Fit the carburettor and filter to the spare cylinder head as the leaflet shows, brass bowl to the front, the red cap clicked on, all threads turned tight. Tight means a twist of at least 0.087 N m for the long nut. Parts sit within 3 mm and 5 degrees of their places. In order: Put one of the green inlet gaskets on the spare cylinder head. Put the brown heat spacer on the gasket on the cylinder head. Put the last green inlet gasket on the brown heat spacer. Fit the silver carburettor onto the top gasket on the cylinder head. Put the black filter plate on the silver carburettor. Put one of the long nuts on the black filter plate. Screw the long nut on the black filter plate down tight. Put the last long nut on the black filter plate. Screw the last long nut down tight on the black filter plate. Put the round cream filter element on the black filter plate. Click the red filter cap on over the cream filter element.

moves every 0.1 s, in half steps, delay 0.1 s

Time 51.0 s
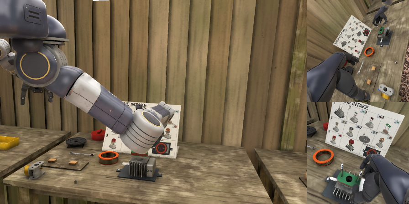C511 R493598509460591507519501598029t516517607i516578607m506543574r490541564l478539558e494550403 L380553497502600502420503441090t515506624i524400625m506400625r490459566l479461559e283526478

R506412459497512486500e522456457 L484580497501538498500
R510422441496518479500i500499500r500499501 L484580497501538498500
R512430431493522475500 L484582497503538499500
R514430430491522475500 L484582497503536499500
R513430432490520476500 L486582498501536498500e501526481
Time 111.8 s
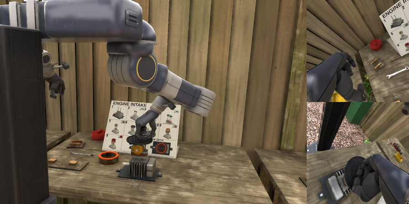C511 R494595509500600500405500470000t518534606i519555608m506544565r490541558l478541553e540538451 L381558554500600500490500401033t515486609i515420610m506457574r490459566l478460559e327537476

R505502498500598500500m500501498r500501499l500501498e538526414
R506502496500596500500
R506502496501596498500
R506502496501592498500m500501500r499502499
R505502493500586500500
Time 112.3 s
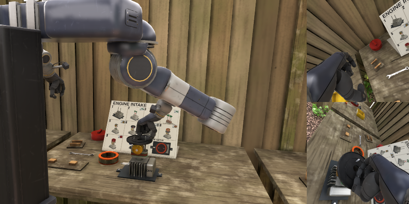C511 R494595509501600499424501565000t518534606i519555608m506545563r490542556l478542551e550545425 L381558554500600500490500401033t515486609i515420610m506457574r490459566l478460559e327537476

R505502493500584500500
R503502493501584498500
R503502493501586498500
R503502493500590500500
R503502493500596500500e443556526
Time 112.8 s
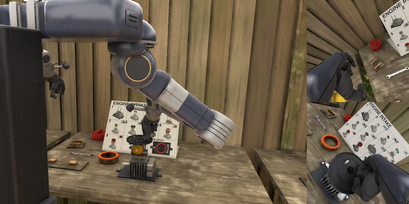C511 R495595509499600500497500600001t518534606i519555608m506545563r490543556l478542551e543556420 L381558554500600500490500401033t515486609i515420610m506457574r490459566l478460559e327537476

R501500492499598497500e439546546
R501500492499598497500e435538562
R501500492499598497500e432528569
R501500492499598497500e430516573
R499500493501572498500e449506554
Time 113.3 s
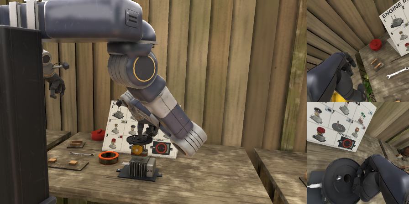C511 R495595508500600500573501569001t518534606i519555608m506545563r490543556l478542551e530565432 L381558554500600500490500401033t515486609i515420610m506457574r490459566l478460559e327537476

R499500493500532500500
hold
hold
Rt500510494
Rt499505498i501494497
Rt500499500i500500501
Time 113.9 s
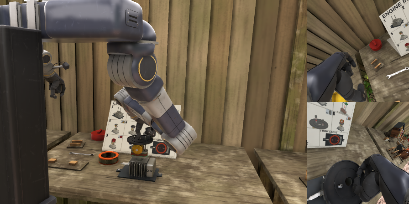C511 R495595508500600500587500549001t518534606i519555609m506545563r490543556l478542551e523566439 L381558554500600500490500401033t515486609i515420610m506457574r490459566l478460559e327537476

Rt500498500i500502500
Rt500497500i499503499
Rt500496501i499504499
Rt500494501i499509500m500499503r500498502l500499502
R501500498t500498500i499509500m500499506r500499504l500499503
Rt499500499i499508500r501497504l501498506
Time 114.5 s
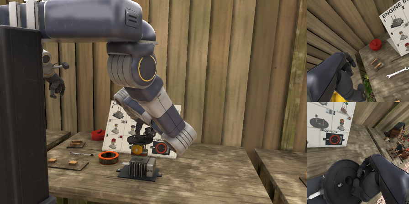C511 R495595508500600500587500550008t518529607i518560608m506545563r490543556l478541551e523566439 L381558554500600500490500401033t515486609i515420610m506457574r490459566l478460559e327537476

Rm500500506r500499506l501499504
Rm500500505r500500504
R502496496500490500500i500499500m500499505r500500504l500500502
R501490498500472500500i500497500
R503488499500446500500r500500502l500500502
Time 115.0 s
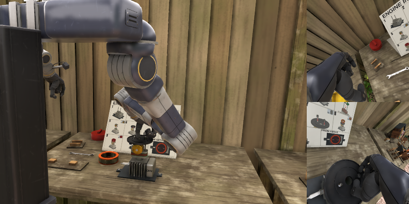C511 R495594508500600499583501555011t517529606i517567608m506543573r490540564l478540557e525566438 L381558554500600500490500401033t515486609i515420610m506457574r490459566l478460559e327537476

R503490499500422500500r500500502e557486446
R503494499502408501500i500499500e566476436
R502496501502402501500l501500501
R500498500500402500500
R498498499499402502500e560444466
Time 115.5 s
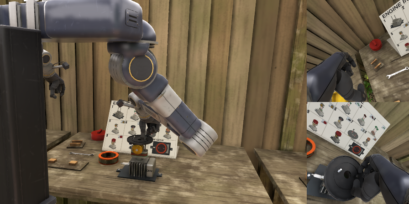C511 R495593508501600499518501598010t517529606i517565608m506543574r490540566l479540559e541559422 L381557554500600500490500401033t515486609i515420610m506457574r490459566l478460559e327537476

R498498499501406503500
R500498500501410503500l500499500
R500498500499412502500
R499498502501412503500
R497498501501410503500
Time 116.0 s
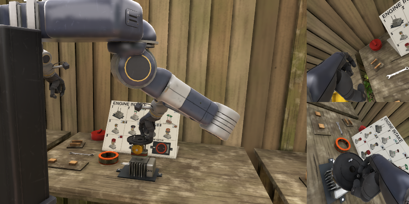C511 R495593508501600499436501577010t517529606i517565608m506543574r490540566l479539559e551544424 L381558554500600500490500401033t515486609i515420610m506457574r490459566l478460559e327537476

R496498498500406500500
R496498498502404501500
R497498497502402501500
R497498497500402500500e465468589
R495498496500402500500
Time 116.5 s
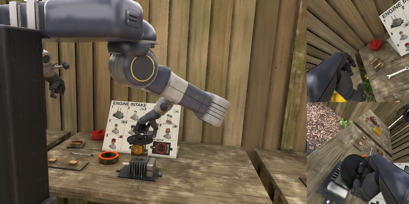C511 R494593509501600500400501496010t517529606i517565608m506543574r490540566l479539559e544539444 L381558554500600500490500401033t515486609i515420610m506457574r490459566l478460559e327537476

R498498495500402500500
R499500493500402500500e443466578
R500500494500404500500
R502502494500404500500
R500506494500410500500e445476548
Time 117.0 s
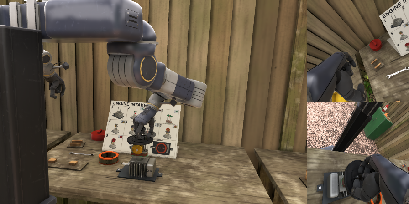C511 R494593508500600500444500417010t517529606i517565608m506543574r490540566l479539559e530531464 L381558554500600500490500401033t515486609i515420610m506457574r490459566l478460559e327537476

R500510496500432500500
R502510496500456500500
R503506497501480498500
hold
R502500496502500501500
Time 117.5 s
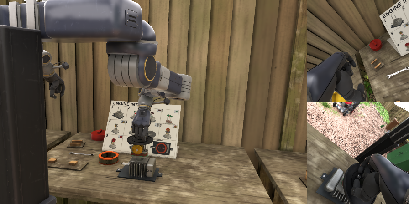C511 R494595508500600500487500401010t517529606i517565608m506543574r490540566l479539559e524529468 L381558554500600500490500401033t515486609i515420610m506457574r490459566l478460559e327537476

hold
hold
R502500496500500500500
Rt500505500i501495500
hold
hold
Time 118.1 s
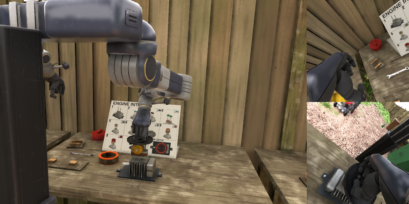C511 R494595508500600500487500401006t517531606i518562608m506543574r490540566l479539559e524529468 L381558554500600500490500401033t515486609i515420610m506457574r490459566l478460559e327537476

Rt500497500i500495500
Rt500497500
Ri500495500
Ri500495500
Ri500495500
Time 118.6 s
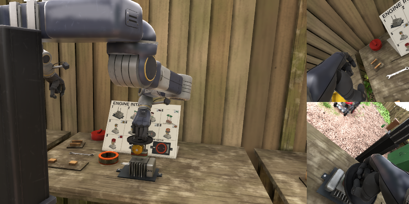C511 R494595508500600500487500401005t517530606i519556608m507543574r490540566l479539559e524529468 L381558554500600500490500401033t515486609i515420610m506457574r490459566l478460559e327537476

Rt500501500i500499500
R501498498t501505498i501497497m500501499r500500498l500500499
Rt501509497i502493495m500500497r500500497l501500498
Rt501512495i502490493r500500497l501500497
R501498498500514500500t501510495i502489493m500500497r500500497
